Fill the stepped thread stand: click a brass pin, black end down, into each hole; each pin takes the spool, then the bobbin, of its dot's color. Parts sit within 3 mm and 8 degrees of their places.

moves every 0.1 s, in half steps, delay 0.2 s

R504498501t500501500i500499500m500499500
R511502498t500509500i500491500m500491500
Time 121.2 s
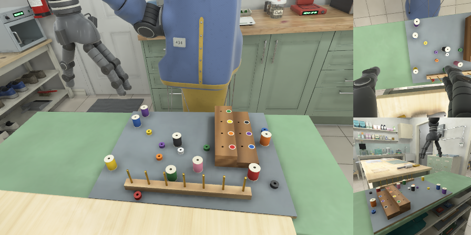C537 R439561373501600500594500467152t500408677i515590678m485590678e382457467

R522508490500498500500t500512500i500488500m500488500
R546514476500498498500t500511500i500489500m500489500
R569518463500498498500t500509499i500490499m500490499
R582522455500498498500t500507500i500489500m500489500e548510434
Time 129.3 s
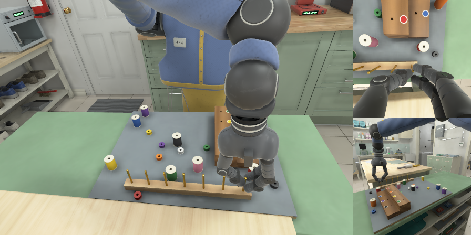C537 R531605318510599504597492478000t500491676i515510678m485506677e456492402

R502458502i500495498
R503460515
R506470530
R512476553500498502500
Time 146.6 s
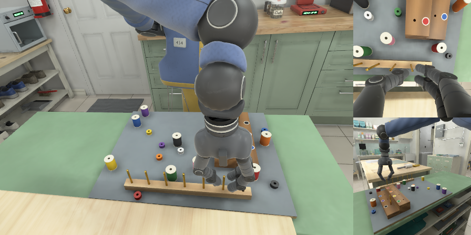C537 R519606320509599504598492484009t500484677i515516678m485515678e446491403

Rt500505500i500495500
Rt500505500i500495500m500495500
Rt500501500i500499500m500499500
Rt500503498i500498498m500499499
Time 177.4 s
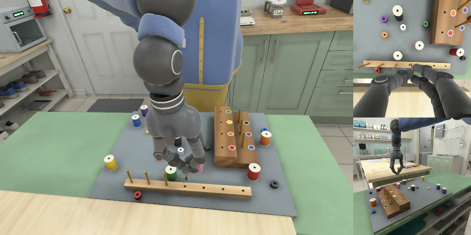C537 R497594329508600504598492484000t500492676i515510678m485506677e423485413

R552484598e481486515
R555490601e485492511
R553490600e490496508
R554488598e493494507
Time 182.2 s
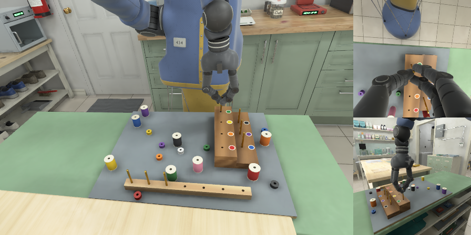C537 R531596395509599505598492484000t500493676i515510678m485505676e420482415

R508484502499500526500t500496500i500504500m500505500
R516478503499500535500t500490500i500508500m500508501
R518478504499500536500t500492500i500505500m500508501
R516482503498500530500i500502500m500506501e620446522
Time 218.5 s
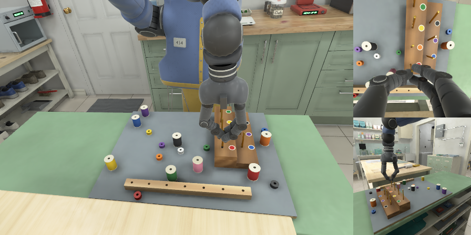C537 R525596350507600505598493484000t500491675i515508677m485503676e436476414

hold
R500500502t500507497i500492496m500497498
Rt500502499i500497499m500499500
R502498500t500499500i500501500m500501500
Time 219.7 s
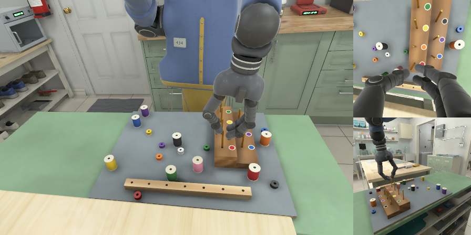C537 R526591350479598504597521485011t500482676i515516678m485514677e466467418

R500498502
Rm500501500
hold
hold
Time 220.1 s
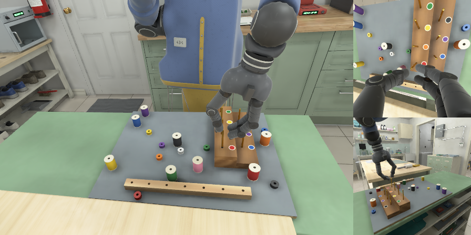C537 R526591350474597505595526485012t500482676i515517678m485516678e473466419

Re495510493
Re487520483
Re482526478
Re482528476
R505498503
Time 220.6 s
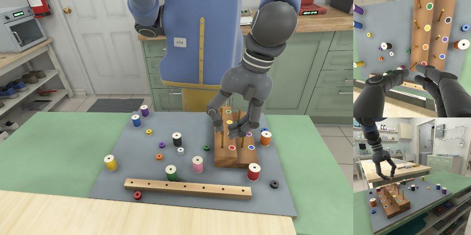C537 R526591350474597504595526485012t500482676i515517678m485517678e470469416

R511498508499500504500
R516498509499500506500e537496507
R516500509501500506500e545492511
R511504506501500504500e535494507
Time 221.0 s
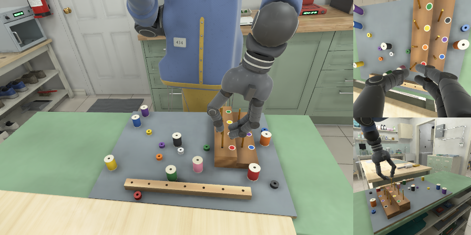C537 R528591351473596504595527485012t500482676i515517678m485517678e473470416

R504508503500500502500
R500510502
R500508502
R502510502t500499500
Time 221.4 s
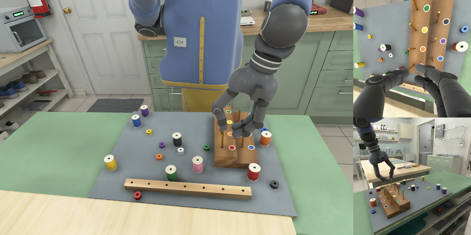C537 R529592352470595505594530485012t500482676i515517678m485517678e477469417

R502512500
R500514500t500499501
R500512502
hold
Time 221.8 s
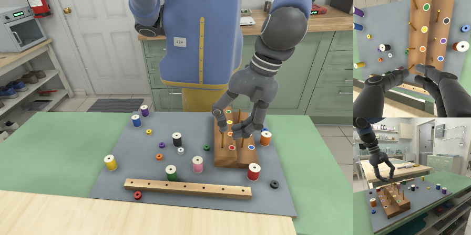C537 R530593351470595504594530485013t500481676i515517678m485517678e478470416

R500508502
R500508502
Rt500500501
hold
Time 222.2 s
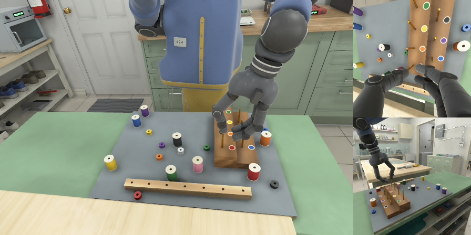C537 R530594351470595504594530485013t500481676i515517678m485517678e478470416

R500504502t500491501i500508500m500509500
R500496502t500487501i500510500m500510500
R500484502t500486501
R499466504t500490500
R494460509t500499500e496476520
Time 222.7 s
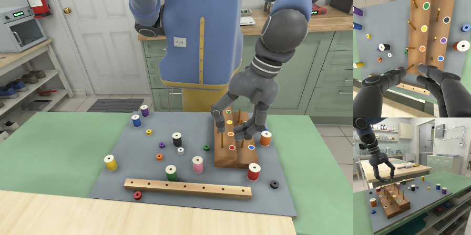C537 R530593351470595505594530485032t500470677i515525678m485525678e477470416

R486472518499500496500t500504499e485468525
R469490531499500494500e453468523
R445498548500500492500e411474515
R426504563500500490500t500501500e377482512
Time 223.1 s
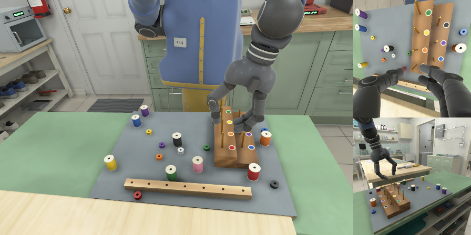C537 R526587355473596504595528485034t500470677i515527678m485527678e473463422

R421508570498500489500e366488516
R420510572498500489500e370494519
R422510572500500490500e375500522
R425512571502500492500e381506525
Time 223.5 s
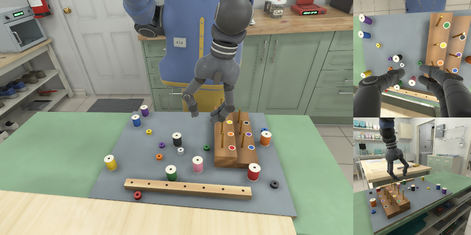C537 R510589369480598502597520484033t500471676i515527678m485527678e444459427

R425514569502500492500e379520523
R425514567500502492500e374526526
R425516569500502492500e381524535
R425516571502500492500e387520545
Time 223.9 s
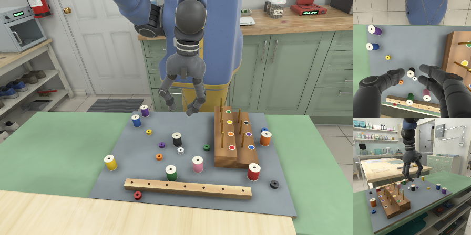C537 R493593385487599501598513484033t500471677i515527678m485527678e417461433

R425516571502500492500e387520553
R423514570500500492500e388522561
R422516572500500492500e387528567
R425516569502500492500e393532568
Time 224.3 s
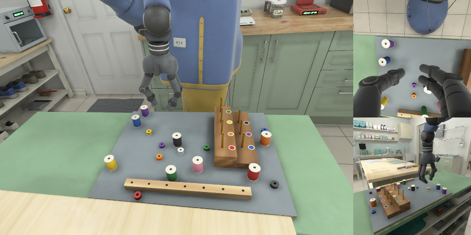C537 R476597401494600500598506484033t500471677i515527678m485527678e392465446

R433516562502500492500e400534570
R445516552500500492500e413534566
R462516537499500494500e435532548
R480516520501500496500e458524526
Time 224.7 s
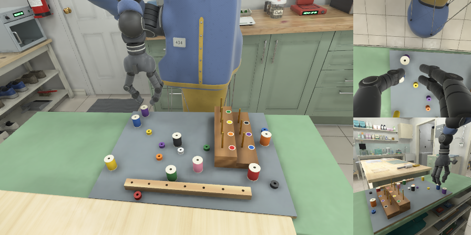C537 R460601415501600499599499484033t500471677i515527678m485527678e370472462

R492518509
R500516502
R502510500
hold
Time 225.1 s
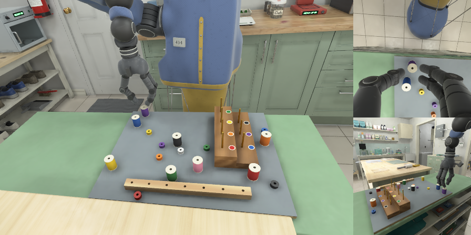C537 R457605417503600499599497484033t500471677i515527678m485527678e366476464

R502498502
hold
hold
hold
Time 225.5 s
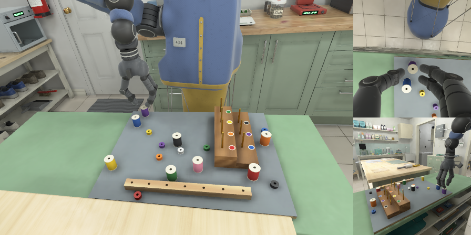C537 R457606418503600500599497484033t500471677i515527678m485527678e366476463

hold
R504512503
R505526503500500498500
R504530501
R502524500
R504516503
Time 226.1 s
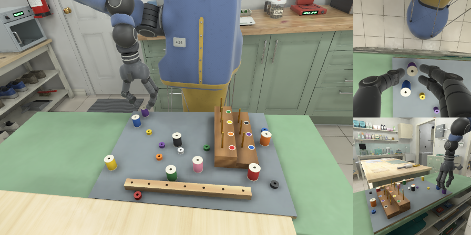C537 R458611418504600500599496484033t500471677i515527678m485527678e365480460

R504512503
hold
hold
hold
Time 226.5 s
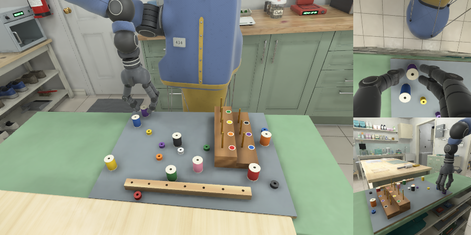C537 R458614418504600500599496484033t500471677i515527678m485527678e365482458

Rt500505500i500495500m500496500
hold
Rt500505500m500496500
Rt500505500i500495500m500496500
Rt500505500i500495500m500496500
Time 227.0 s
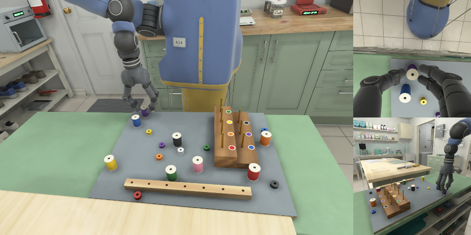C537 R458614418504600500599496484026t500475676i515523678m485524678e365482458

Rt500505500m500496500
Rt500501500i500499500m500500501
Rt500506497i500495498m500496498
Rt500513494i500490496m500491496
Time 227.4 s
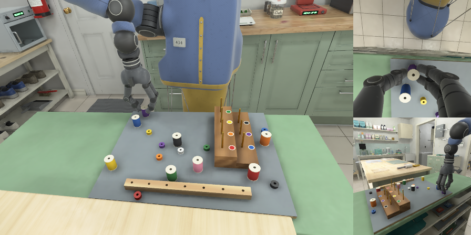C537 R458614418504600500599496484019t500479677i515520678m485521678e365482459

Rt500518493i500487495m500486495
Rt500516493
R502494500
R502488500t500515494i500487495
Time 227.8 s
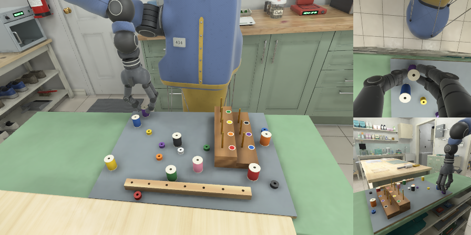C537 R458614418504600500599496484016t500481676i515519678m485520677e365482458

R504482503e499488514
R511466498500496500500m500487495
R522440490500486500500
R545430478500476500500
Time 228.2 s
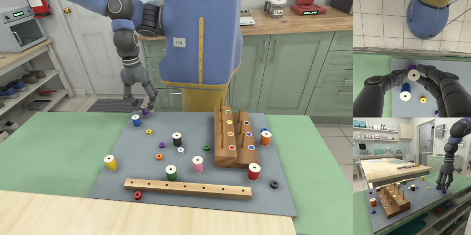C537 R458611418504600500599496484016t500481676i515519677m485520678e366479461

R570440465500468502500e558456473
R588454456500464502500e577458450
R597468452500462500500e579472440
R598474450500462500500e582480439
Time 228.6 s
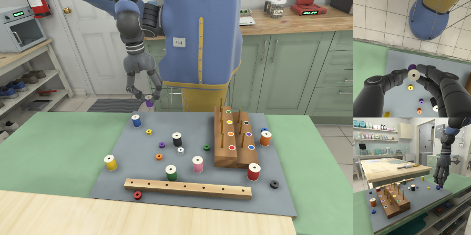C537 R469598411503600500600497505016t500481676i515519677m485520678e379469455

R597476452500464500500e583484443
R597476452500464498500e584484449
R597476452500464498500e583486453
R599476453498462500500e589488455
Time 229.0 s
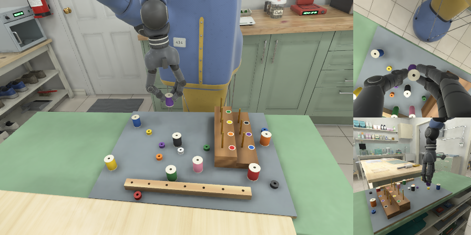C537 R490592400503600502595497532016t500481676i515519677m485520678e399464442

R599476453498462500500e589488461
R598476450498464498500e591488465
R598476450498464498500e592490469
R597478452498464500500e597492473
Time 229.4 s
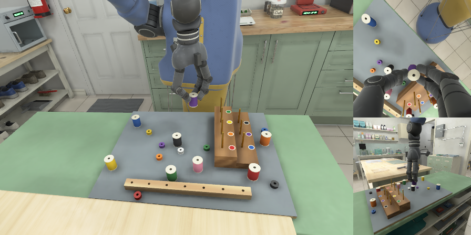C537 R512587389502600502581497558016t500481676i515519677m485520678e420460433

R597478454498464500500e598494477
R595482454498464500500e596496480
R586492458498462498500e591500482
R570502467500466498500
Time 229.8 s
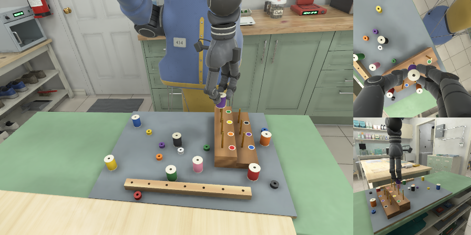C537 R533582377502600503562497579016t500481676i515519677m485520678e443458428

R546506476498472500500
R525510489498482500500
R509512498
R502514502
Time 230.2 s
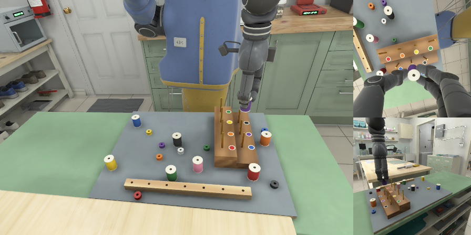C537 R546583370501600503541497591016t500481676i515519677m485520678e456458426

R500510502
hold
hold
hold
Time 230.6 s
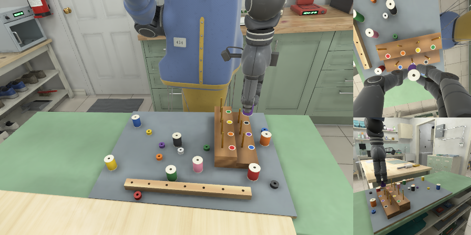C537 R546586370501600503540497592016t500481676i515519677m485520678e456460424

hold
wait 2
R493506505500500498500
R484514507
R485518505502500498500
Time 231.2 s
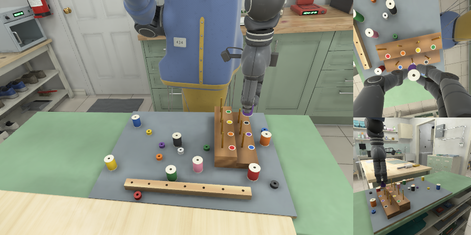C537 R546587370502600503540496592016t500481676i515519677m485520678e454460424

R489518502
R496518501
R500516502
R502512502
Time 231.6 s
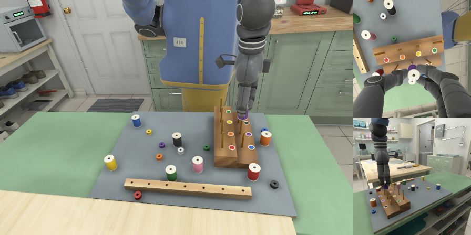C537 R543591371503600504540495592016t500481676i515519677m485520678e451463422

R502508502
R502504502
hold
hold
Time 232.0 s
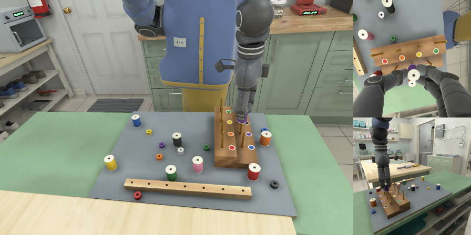C537 R543594371503600504540495592016t500481676i515519677m485520677e452464421

hold
R502510500
R502524500e502512490
R502540502e503520484
R502546502e502528478
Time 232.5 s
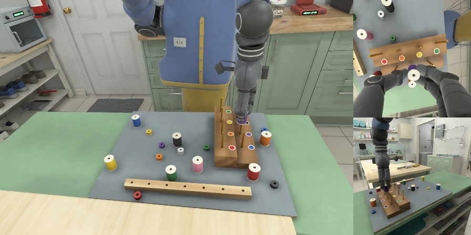C537 R543597371503600505540495592016t500481676i515519677m485520677e452465420

R502544500e500528478
R502536500e502522482
R502524502
R502512502
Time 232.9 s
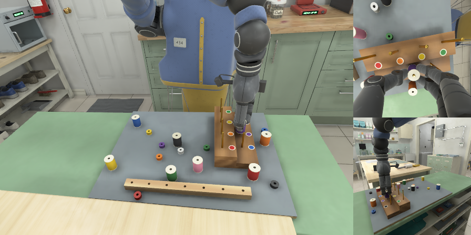C537 R543606371503600505540495592016t500481676i515519677m485520677e453470416

R502504502
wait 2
R502496500t500511496i500491497m500490496
R502494500t500504499i500497499m500496499
Rt500499500i500501500m500501500
